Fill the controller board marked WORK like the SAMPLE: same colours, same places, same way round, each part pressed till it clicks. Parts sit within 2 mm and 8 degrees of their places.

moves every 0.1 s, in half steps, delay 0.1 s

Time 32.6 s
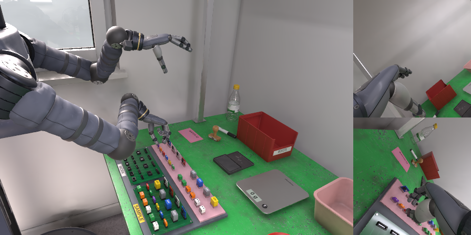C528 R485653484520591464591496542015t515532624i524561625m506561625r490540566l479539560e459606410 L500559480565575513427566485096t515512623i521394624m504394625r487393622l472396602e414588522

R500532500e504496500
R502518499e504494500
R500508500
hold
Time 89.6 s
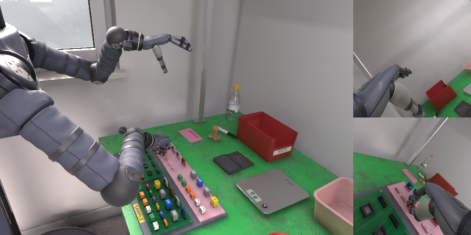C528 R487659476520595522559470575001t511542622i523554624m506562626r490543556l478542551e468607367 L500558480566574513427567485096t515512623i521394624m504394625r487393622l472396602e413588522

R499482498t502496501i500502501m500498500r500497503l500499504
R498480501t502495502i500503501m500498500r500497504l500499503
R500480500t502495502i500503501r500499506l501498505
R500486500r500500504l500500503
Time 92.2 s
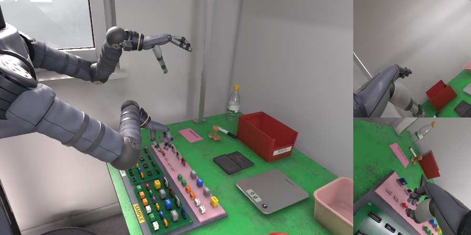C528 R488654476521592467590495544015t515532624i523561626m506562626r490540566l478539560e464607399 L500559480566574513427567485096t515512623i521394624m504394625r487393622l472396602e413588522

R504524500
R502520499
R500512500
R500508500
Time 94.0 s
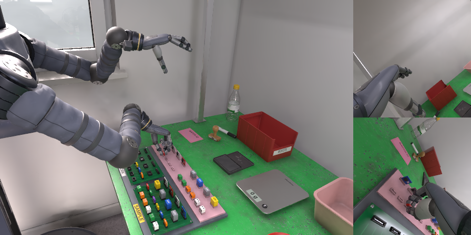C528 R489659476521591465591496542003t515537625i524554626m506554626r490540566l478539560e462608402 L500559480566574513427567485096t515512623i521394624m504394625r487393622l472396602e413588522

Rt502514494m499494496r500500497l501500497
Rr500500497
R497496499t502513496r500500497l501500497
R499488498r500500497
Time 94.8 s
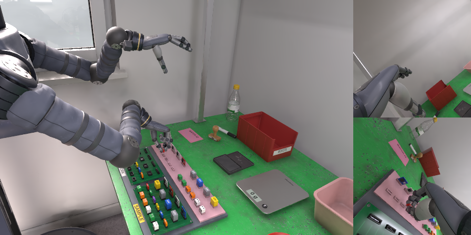C528 R488654476520591465591496542001t515538624i524554626m506555625r491540559l479539554e463607402 L500559480566574513427567485096t515512623i521394624m504394625r487393622l472396602e413588522

R420496505e480512515
R402500504e469520519
R396500504r499501499l500501499e463522520
R402498504503500501500
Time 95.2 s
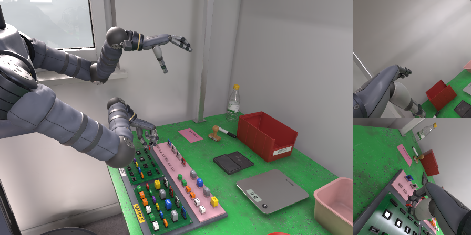C528 R471653477521592465591495542001t515538624i524554626m506555625r491541557l479540552e459609404 L500559480566574513427567485096t515512623i521394624m504394625r487393622l472396602e413589522

R415500503508500503500
R435502499516500507500r500502499l500501499
R460508497519500509500
R485514495520500511500
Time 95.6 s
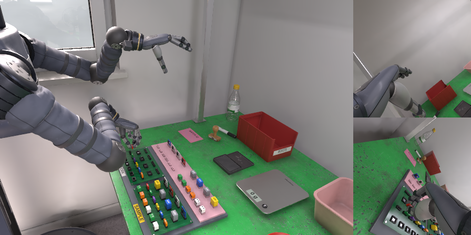C528 R454653478518595473591495542001t515538624i524554626m506555625r490542556l478541551e452614405 L500559480566574513427567485096t515512623i521394624m504394625r487393622l472396602e413588522

R497514499515500509500
R502510499
hold
hold
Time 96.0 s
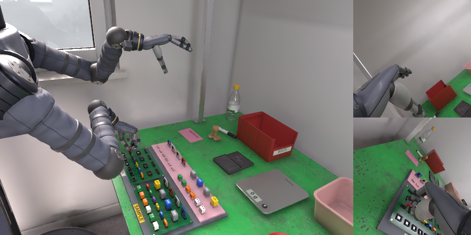C528 R453655478513597481591496541001t515538624i524554626m506555625r490543556l478542551e451617400 L500559480566574513427567485096t515512623i521394624m504394625r487393622l472396602e413588522

hold
hold
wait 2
R498506501502506495500t502516494i497490496m500493497
R497512499503512492500t503523490i497486494m500490495
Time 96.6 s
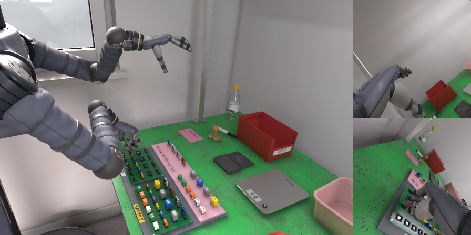C528 R453656478513597481591495541001t515538624i524554626m506555625r490543556l478542551e451617400 L500559480566574513427567485096t515512623i521394624m504394625r487393622l472396602e413588522

R497512499502510495500t504524490i497486494m499489495
R498508501498506496500
R497510503486504493500t504524489
R494512507474504489500
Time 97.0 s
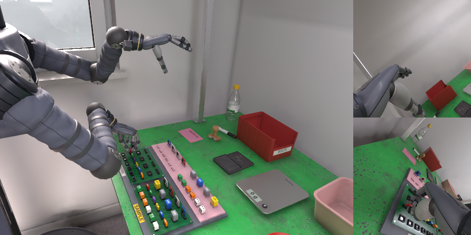C528 R453658478517597480593491535000t514539624i525552626m505555625r490543556l478542551e449618402 L500559480566574513427567485096t515512623i521394624m504394625r487393622l472396602e413588522

R494514507472506490500e484486550
R495514504477504492500
R496514502488502496500i495486494m500488494
hold
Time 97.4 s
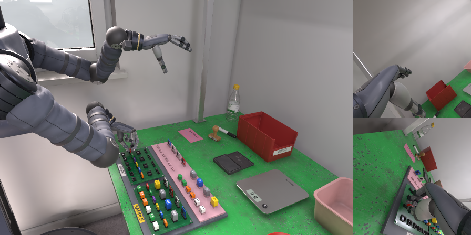C528 R452658479523590464594490533000t513539623i525553626m505555625r490543556l478542551e446615411 L500559480566574513427567485096t515512623i521394624m504394625r487393622l472396602e413588522

hold
Rt507523491
R500510496498500501500t508528487i497483492m499485492
R498512494499500498500t510540475i495476487m498479487l500500501
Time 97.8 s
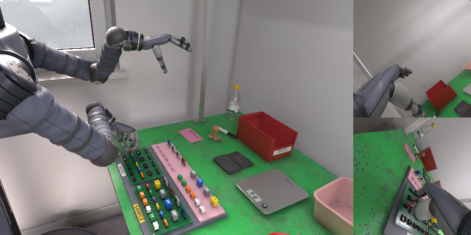C528 R452658479523590463594490533000t513540623i522553626m506555625r490543556l478542551e445615412 L500559480566574513427567485096t515512623i521394624m504394625r487393622l472396602e413589522

R498514494500502496500t510542473i495474486m500477486
R498518494501502497500
R497524493l501500500
R499530492t509542473i494476487
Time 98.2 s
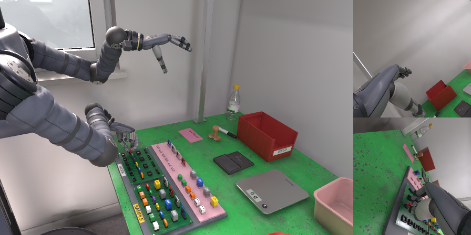C528 R452659479525590464594486532000t513541623i523553626m506555625r490543556l478542551e445615413 L500558479566574513427567485096t515512623i521394624m504394625r487393622l472396602e413588522

R499534492
R498532490
hold
R498528490
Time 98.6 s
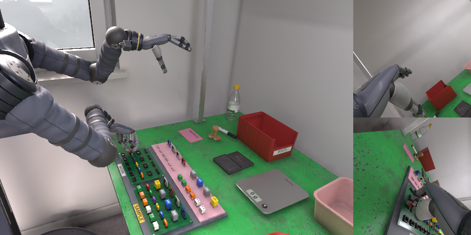C528 R452660479526590465594486532000t510544621i524553626m506558627r490543556l478542551e444615412 L500558479566574513427567485096t515512623i521394624m504394625r487393622l472396602e413588522

hold
R498526490t511536478i494477488m499475485
R499522492t510530484i495481491m499478488
R500514494t509524489i496484493m499481490
R501506497t508521491i497485493m499483491
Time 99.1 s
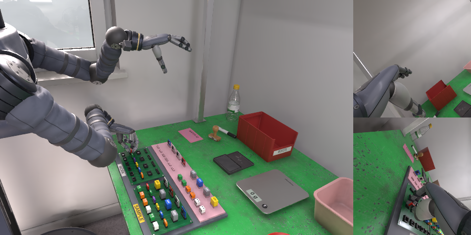C528 R452660479526590464594486532000t510544621i524553626m506558627r490543556l478542551e444616412 L500558479566574513427567485096t515512623i521394624m504394625r487393622l472396602e413589522

R500500500t507518492i497486494m498485492
R498496501t506517493i495488495m497487493
R500492500t506516494i494490496
R499486498t506515495m498488494
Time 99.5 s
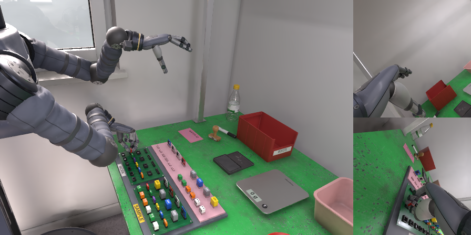C528 R452659479525590464594487532000t511542622i526553626m508558627r490543556l478542551e444615413 L500559480566574513427567485096t515512623i521394624m504394625r487393622l472396602e413589522

R499484498t505509497i498492497m498491496e499502498
R502490499t505510497e497504497
Rt505511496i499493497
Rm499492496
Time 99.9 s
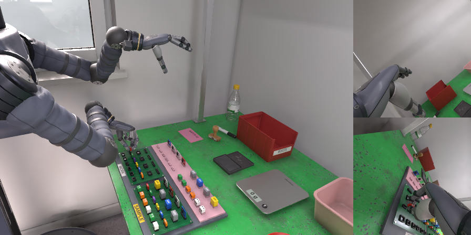C528 R452657479524590463594488532000t511541623i523553626m507557627r490543556l478542551e444616412 L500558480566574513427567485096t515512623i521394624m504394625r487393622l472396602e414589522

hold
hold
R498492501e481512495
R498484501e466522490
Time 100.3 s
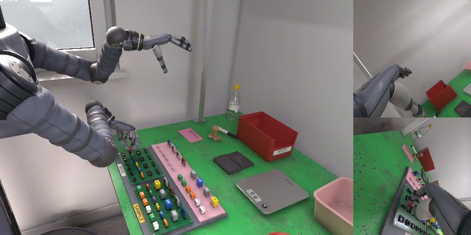C528 R452657479524590463594488532000t511541623i524554626m507557627r490543556l478542551e444616412 L500558480566574513427567485096t515512623i521394624m504394625r487393622l472396602e414588522

Re473516492
Rt504512496
R502500499
hold
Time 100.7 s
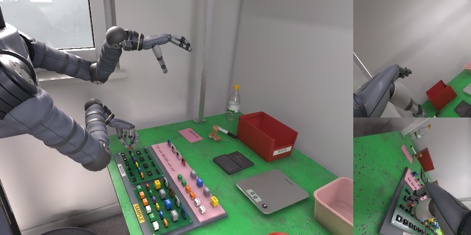C528 R452654479524590464594488532000t511541623i524554626m507557627r490543556l478542551e439619411 L500558480566574513427567485096t515512623i521394624m504394625r487393622l472396602e413588522

hold
hold
R502482499e483510496
R502480499e479512496
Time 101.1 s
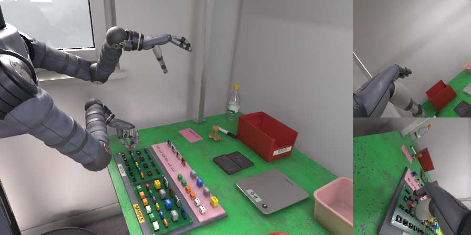C528 R452654479525590463594487532000t511541623i524554626m507557627r490543556l478542551e439619411 L500559480566574513427567485096t515512623i521394624m504394625r487393622l472396602e413588522

R500490500
Rt503514495
hold
hold
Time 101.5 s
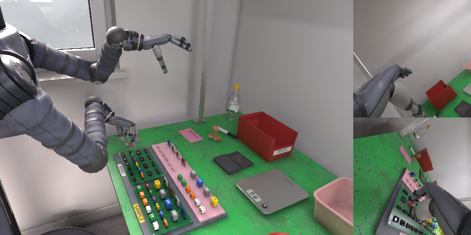C528 R452652479524590463594488532000t510541623i524553626m507558627r490543556l478542551e437620411 L500559480566574513427567485096t515512623i521394624m504394625r487393622l472396602e413588522

R510502498502500499500
R524504496504500500500e524494490
R550508495509502501500e549486482
R572510492513504499500e566478477
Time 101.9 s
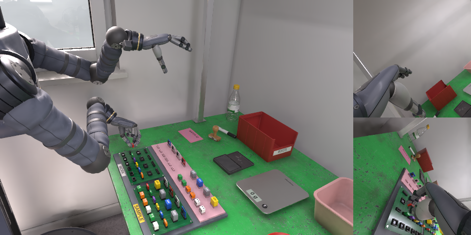C528 R456652479524591466594487532000t510541623i524553626m507558627r490543556l478542551e439620410 L500558480566574513427567485096t515512623i521394624m504394625r487393622l472396602e413588522

R587512490514504498500e568476470
R591514490517504499500e553484465
R586514493517504499500e540486466
R577512492514504498500e536486472
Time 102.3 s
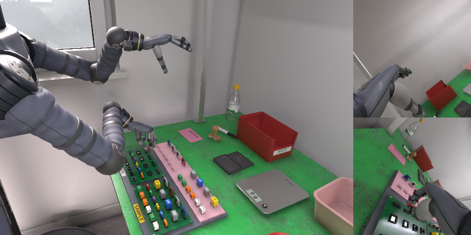C528 R474655477524594475595483527000t510541623i524554626m507558627r490543556l478542551e452615404 L500559480566574513427567485096t515512623i521394624m504394625r487393622l472396602e413589522

R564508493511504500500
R550506495508504499500
R533504497506502500500
R518504497504500498500
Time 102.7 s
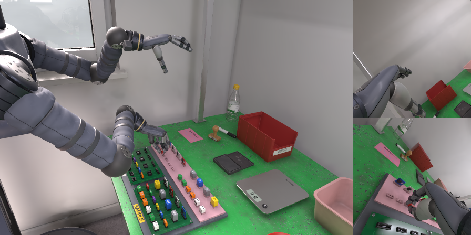C528 R487657476524595481595481523000t510541623i524554626m507558627r490543556l478542551e457613399 L500559480566574513427567485096t515512623i521394624m504394625r487393622l472396602e413589522

R508502499
R504502500502500499500
hold
hold
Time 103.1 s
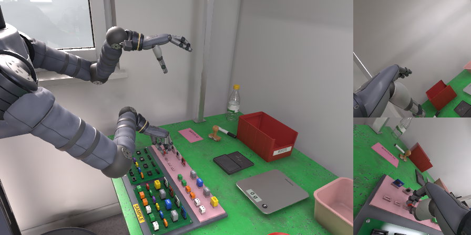C528 R489658476524595483595480523000t510541623i524554626m507558627r490543556l478542551e458613398 L500559480566574513427567485096t515512623i521394624m504394625r487393622l472396602e413589522

hold
R499500498499504498500
R499500498499506498500
R498504501499504498500i499494498m500492497
R501506502497502497500
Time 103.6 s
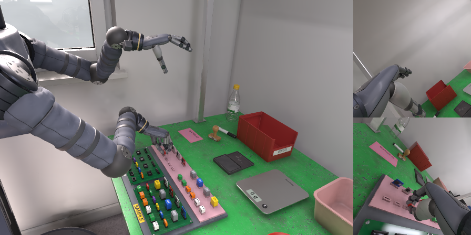C528 R489658476525595482596479520000t510541623i524554626m507558627r490543556l478542551e458613398 L500559480566574513427567485096t515512623i521394624m504394625r487393622l472396602e413589522

R498508505486500493500
R498510505476500490500t503514494i498493497
R497510503482500492500t503515494i498492497m498490496
Rm498490495
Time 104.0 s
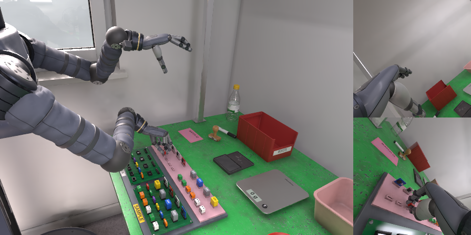C528 R489659477530591472595476522000t510543622i524554626m508559628r490543556l478542551e456612403 L500558480566574513427567485096t515512623i521394624m504394625r487393622l472396602e413588522

Rm498489494
Rt505513495m499488494
hold
hold
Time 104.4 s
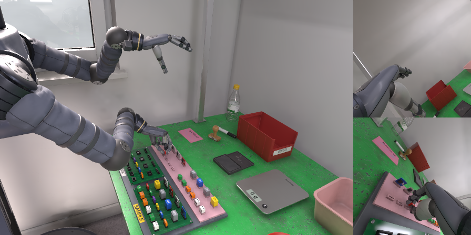C528 R489659477530591471594476523000t509543622i525554626m507559627r490543556l478542551e456612405 L500559480566574513427567485096t515512623i521394624m504394625r487393622l472396602e413589522

R502498495514500507500
R503492492524500512500
R503492492519500509500
Rt505509497i498494498m499491496
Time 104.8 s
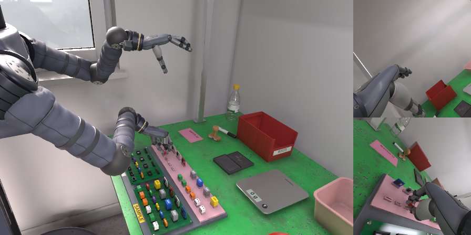C528 R489658476526595481595478520000t509543622i525554626m507559627r490543556l478542551e457613400 L500559480566574513427567485096t515512623i521394624m504394625r487393622l472396602e413589522

hold
hold
hold
hold
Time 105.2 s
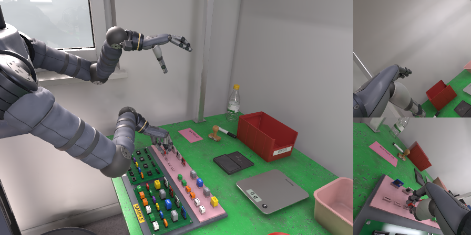C528 R489658476525595482596479520000t510543622i524554626m507559627r490543556l478542551e457614399 L500559480566574513427567485096t515512623i521394624m504394625r487393622l472396602e413589522

R497500499507502491500e501500497
R494500500510504483500
R494502500509502485500
R496500500503500492500
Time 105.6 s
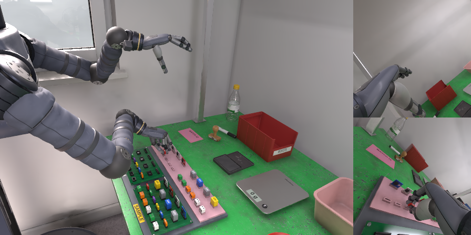C528 R489658476532594486594471517000t510543622i524554626m507559627r490543556l478542551e457614398 L500559480566574513427567485096t515512623i521394624m504394625r487393622l472396602e413588522

R499500498501500497500
R500500500
hold
hold
R496500502501498493500
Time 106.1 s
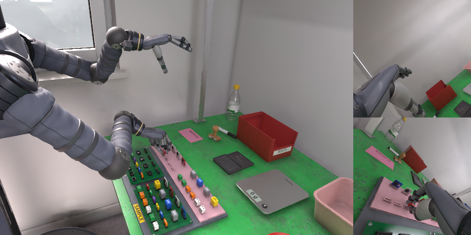C528 R488658476534593487593469517000t510543622i524554626m507559627r490543556l478542551e456614398 L500559480566574513427567485096t515512623i521394624m504394625r487393622l472396602e413588522

R494500500503496486500
R496502500
R498506501498500494500
R497508503486500493500
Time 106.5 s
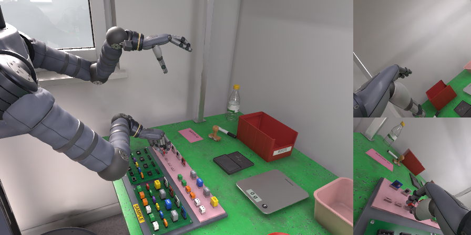C528 R488658477540591489591462518000t510543622i524554626m507559627r490543556l478542551e456615397 L500559480566574513427567485096t515512623i521394624m504394625r487393622l472396602e413588522

R496508506476500490500
R498508505482500492500t506510496
hold
Rt506510497
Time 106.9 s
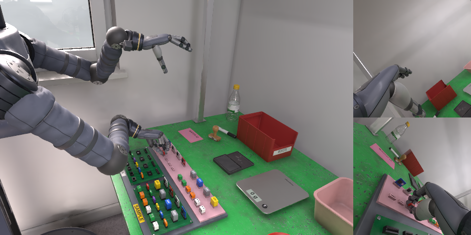C528 R488660477545587478589460523000t510542622i524554626m507559627r490543556l478542551e454614402 L500559480566574513427567485096t515512623i521394624m504394625r487393622l472396602e413588522

R500500500m499492497
hold
hold
R500502500
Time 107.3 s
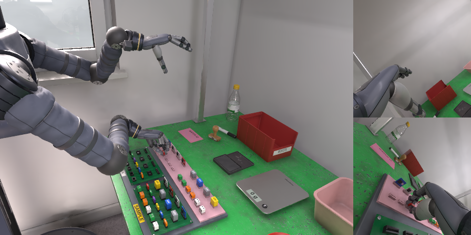C528 R488660477545587478589460523000t510542623i524554626m507559627r490543556l478542551e454614402 L500559480566574513427567485096t515512623i521394624m504394625r487393622l472396602e413588522

R500504500
hold
hold
Rt504508497i499495498m499493497
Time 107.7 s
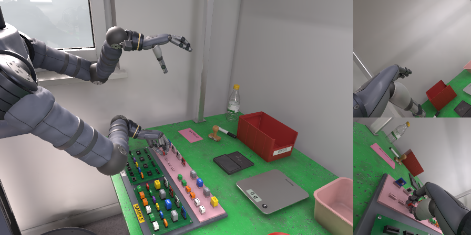C528 R488660477545587478589460523000t510542623i524554626m507559627r490543556l478542551e454614402 L500559480566574513427567485096t515512623i521394624m504394625r487393622l472396602e413588522

Rt501503499i500498499m500498499
Rt500499500i500501500m500501500
Rt500498500i500502500m500502500
Rt501497500i499503500m500503500
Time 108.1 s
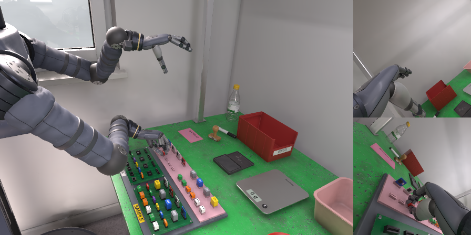C528 R488660477545587478589460523002t510541623i525555626m507560628r490543556l478542551e454614402 L500559480566574513427567485096t515512623i521394624m504394625r487393622l472396602e413589522

Rt501496500i500504500m500504499
Rt503493501i499507500r500498503l501498502
Rt503494501i500505499m499500498r500497504l501497503
Rt504494502i500502500r500499505l500498505
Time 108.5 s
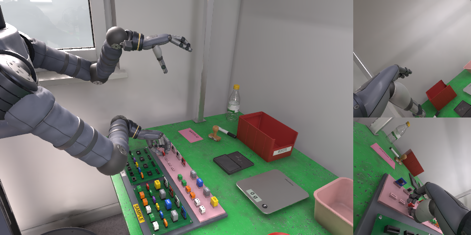C528 R488660477545587478589460523011t511537622i524561626m507564627r490542558l479541552e454615402 L500559480566574513427567485096t515512623i521394624m504394625r487393622l472396602e413588522

Rt504494502m499498499r500499503
Rt505494502i500499500m500499500l500499503
Rt505493502r500500502l500500502
R500504500498500501500t505493503r500500502l501500502
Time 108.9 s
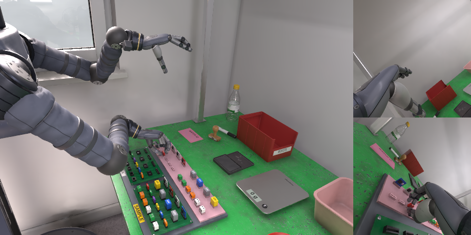C528 R488660477545587478589460523012t513535623i524561626m506562626r490540562l478539557e454614402 L500558480566574513427567485096t515512623i521394624m504394625r487393622l472396602e413588522

R502502499492494512500t506492503r500500502
R504500500486488523500t506492502r500500502l501500502
R506500500484486528500t505491502r500500502
R506500500482486529500r500500502l500500501e523482497
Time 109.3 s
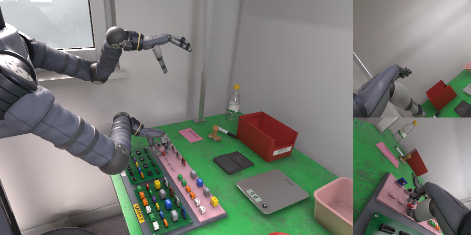C528 R488659477537589474591471530014t516533625i524561626m506562626r490540564l479539559e455613402 L500559480566574513427567485096t515512623i521394624m504394625r487393622l472396602e413589522

R506498498482486529500t502493501
R506498500483486527500
R503498501490490517500t498500500
Rt497504499
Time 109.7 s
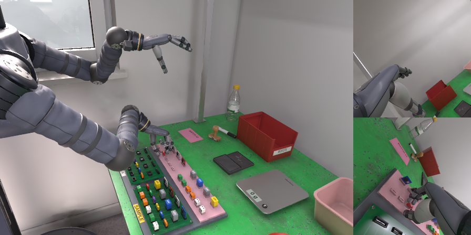C528 R489659477522591466591494541021t519526626i524561626m506562626r490540566l479539560e459610402 L500559480566574513427567485096t515512623i521394624m504394625r487393622l472396602e413588522

Rt497505499
R499500498500500500500t498504499
hold
R502500499
hold
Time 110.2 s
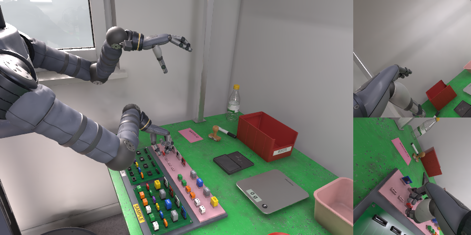C528 R489659477521591465591495542016t515531625i524561626m506562626r490540566l479539560e460610402 L500559480566574513427567485096t515512623i521394624m504394625r487393622l472396602e413588522

hold
Rt500505500i500495500m500495500
Rm500494500
Rt500505500i500494500m500494500
Rt500505500i500494500m500494500
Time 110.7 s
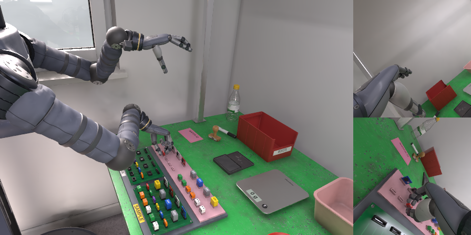C528 R489659477521591465591495542008t515535625i524558626m506558626r490540566l479539560e460610402 L500559480566574513427567485096t515512623i521394624m504394625r487393622l472396602e413588522

Rt500505500i500494500m500494500
R500500500t500503499i499497499m500498499
Rt501508497i498496498m499497497r500500499l500501499
Rt501514495i498494497m499495496r500500497l501500497
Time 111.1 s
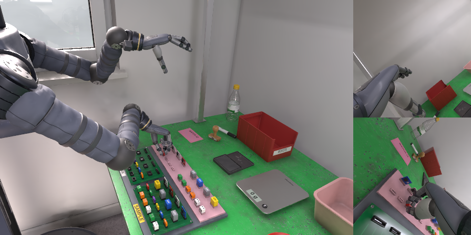C528 R489659477521591465591495542003t515537625i525554627m507554627r490540566l479539560e460609402 L500559480566574513427567485096t515512623i521394624m504394625r487393622l472396602e413588522

Rt501515494i498493496m499494496l501500497
Rt501515495i498492497m500493497r500500497l501500497
R500498500r500500497l501500497
R500492500r500500497
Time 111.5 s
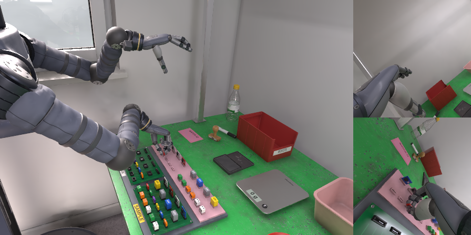C528 R489659477521591465591495542001t515539624i524554625m506554625r490540563l479539557e460610402 L500559480566574513427567485096t515512623i521394624m504394625r487393622l472396602e413588522

R500482500r500500497l500500498
R499468498
R493460499t502514495r500501497l500501498
R466468501
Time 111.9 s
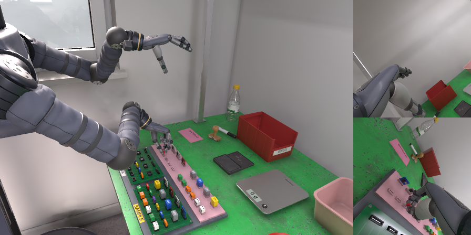C528 R489655477521591465591495542001t515539624i524554626m507554625r491540559l479539554e461609402 L500559480566574513427567485096t515512623i521394624m504394625r487393622l472396602e413588522

R434484503
R408496503498500501500r499501499l500501499e475516517
R396500504e467518520
R398500503501500502500e463520520
